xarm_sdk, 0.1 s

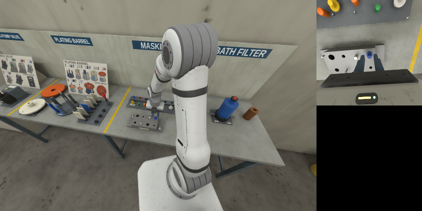R 450 69 84, -1 0 -100, -36 -93 0, 26. Camera 1 135 694, 66 -13 -74, -19 -98 0
arm.set_servo_cartesian([450.1, 68.9, 83.9, 180.0, 0.4, -21.2])
arm.set_gripper_position(202)

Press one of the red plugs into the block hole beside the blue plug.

arm.set_servo_cartesian([474.0, 60.3, 120.7, 179.9, 0.5, -21.2])
